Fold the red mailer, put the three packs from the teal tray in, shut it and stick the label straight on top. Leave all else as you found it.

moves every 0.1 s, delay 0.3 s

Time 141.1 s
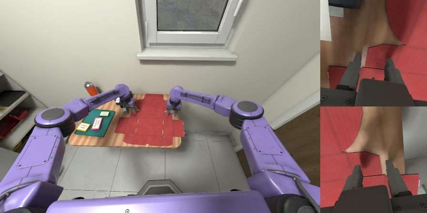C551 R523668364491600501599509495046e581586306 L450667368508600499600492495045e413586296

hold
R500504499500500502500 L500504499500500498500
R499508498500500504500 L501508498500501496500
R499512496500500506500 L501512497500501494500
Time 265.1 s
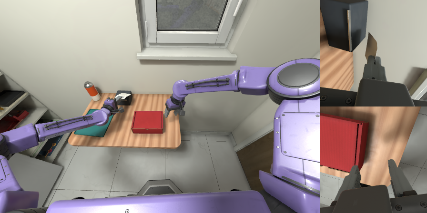C551 R519642345483599500592516535055e582544298 L436636378524524594507403523000e380581267

L514503489499514502500
L513503490499513501500e501496503
L515502490499513501500e503484510
L521502485499517501500e507471519
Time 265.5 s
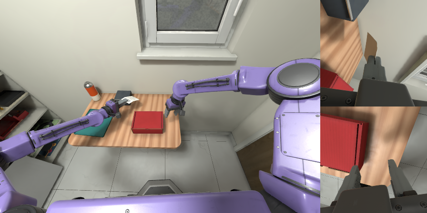C551 R519642345483599500592516535055e582544298 L447636370553525581515403521000e377587261

Re500500500 L530501478499525501500e514460528
L538502471498533501500e523451537
L541503466498539502500e534451545
L541504463497542503500e544453548
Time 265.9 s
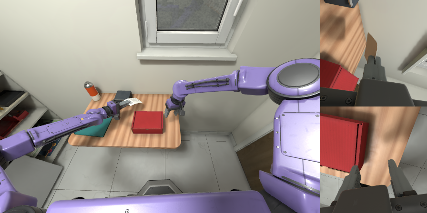C551 R519642345483599500592516535055e582544298 L451637367563527573519404519000e378584263

L541503462498543503500e553459549
L538502464498540502500e557469546
L533501469498535502500e553479538
L525500477499526501500e542487527
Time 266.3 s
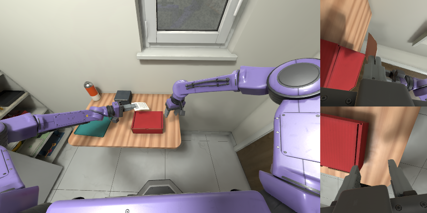C551 R519642345483599500592516535055e582544298 L464638358585528544526404511000e386570276

L515500486
L507500493500507500500
hold
hold
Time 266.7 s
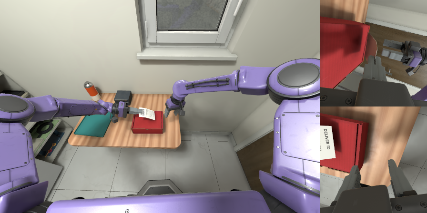C551 R519642345483599500592516535055e582544297 L475638347595531507531405502000e402561288

hold
R483503501499507497463 L500510500e506505505
R467507502498513494500 L498519500e510509508
R451509502498519491500 L495526500e514513511
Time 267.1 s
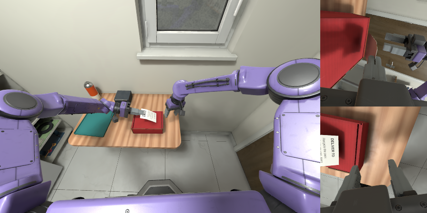C551 R519642345483599500592516535055e582544298 L476638346595531501531405500000e405561290

R445511503498521490500 L491528501e515514511
R444511502498522490500 L490526501e515513510
R448510501499520490500 L491523500e515511509
R462507500499515493500 L494516500500500500500
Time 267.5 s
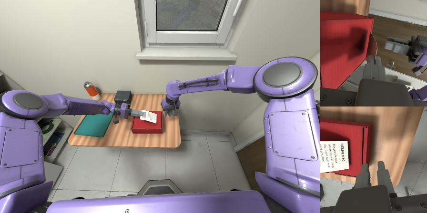C551 R513643345486599500595513528018e571544300 L476642346595531501531405500000e407563292

hold
L499503500
hold
hold
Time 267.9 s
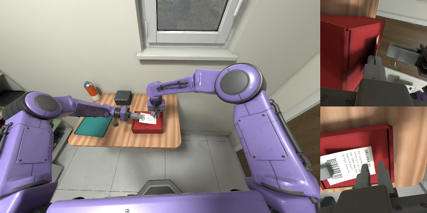C551 R495647346499600500600501503018e550548300 L473650346595531501531405500000e412567295

hold
R494510500 L500498500500500500513
R490520500 L500496500e505494501
R490527500 L500496500e507494502
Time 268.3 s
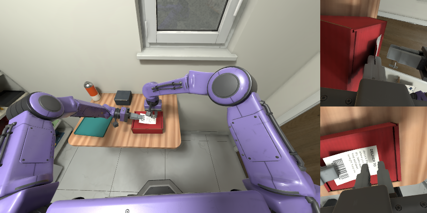C551 R493647346500600500600500500018e548549300 L473651346595531501531405500000e412567295

R494526500 L499497500e508494502
R497518500
R499510500 L496498500
L484497500e502496500
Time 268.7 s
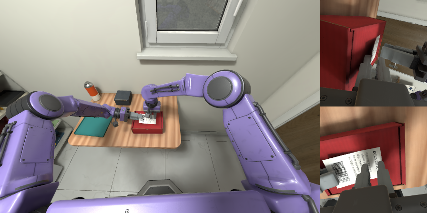C551 R491652346500600499600500500018e545552301 L473650346595531501531405500013e413566296

L468495501e499495499
L452490501e497491497
R500503499 L442483501e495488495
R496496499 L436477501e495488495
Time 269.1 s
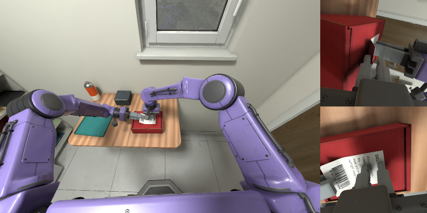C551 R490655347500600500600500500017e544554302 L471649346595531501531405500013e414565296

R489488499 L437475501e496490496
R469487500 L454481500
R454491500e472521496 L474488500
R457505499e475529498
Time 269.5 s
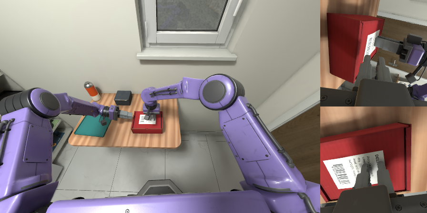C551 R490655346500600500600500500017e544554302 L455645346595531501531405500013e413562295

R473515499e485528501
R490515500
R498508500
R500492500
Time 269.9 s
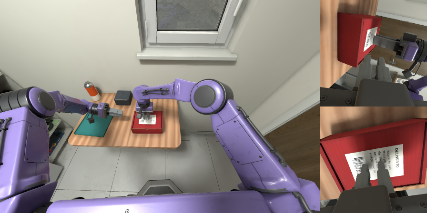C551 R479652346500600500600500500018e537559300 L444640346595531501531405500013e413560294

R500482500
R500480500
R501485500
hold
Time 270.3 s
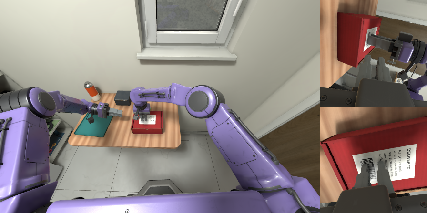C551 R476655346500600500600500500018e536563301 L443640346595531501531405500013e412561294

hold
R500500500
hold
R507494500500500500540 L500500500500500500540
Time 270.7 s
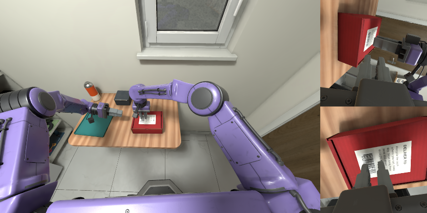C551 R476650346500600500600500500018e537559300 L444640346595531501531405500013e412561294

R521483500500500500540 L500499499500500500540
R538476500500500500540 L500499500500500500540
R553476500500500500517e545465501 L501499500500500500518
R562481500e552468500 L501500500
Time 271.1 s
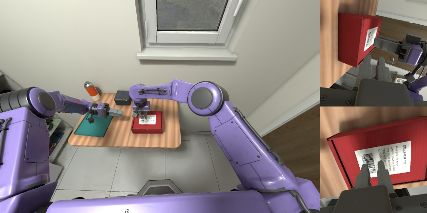C551 R476650346500600500600500500022e537559300 L444641346595531501531405500021e412561294

R568486499
R570488500
R570490499
R565490499e550482491
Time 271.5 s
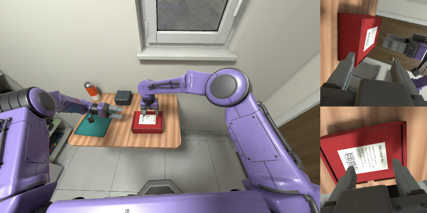C551 R490643346500600500600500500070e549549300 L444640346595530501530405500070e412561294

R556492499e543488491
R541494499
R524497500
hold
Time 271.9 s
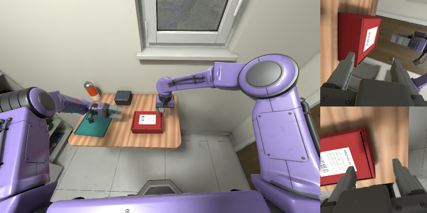C551 R512639346500600500600500500070e566541298 L444641346595530501530405500070e412561294

R503500499
hold
hold
hold
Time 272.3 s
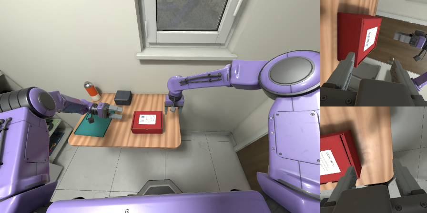C551 R522638346500600500600500500070e573539297 L443640346595531501531405500070e412561294

hold
hold
hold
hold
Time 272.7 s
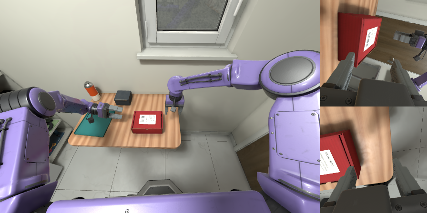C551 R522638346500600500600500500070e574539296 L444640346595531501531405500070e412561294

hold
hold
hold
hold
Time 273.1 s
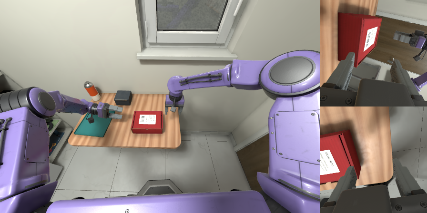C551 R522638346500600500600500500070e574539297 L444640346595531501531405500070e412561294

hold
hold
hold
hold
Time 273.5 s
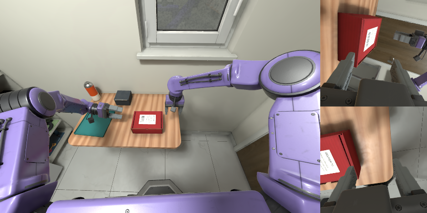C551 R522638346500600500600500500070e573539297 L444640346595531501531405500070e412561294

done
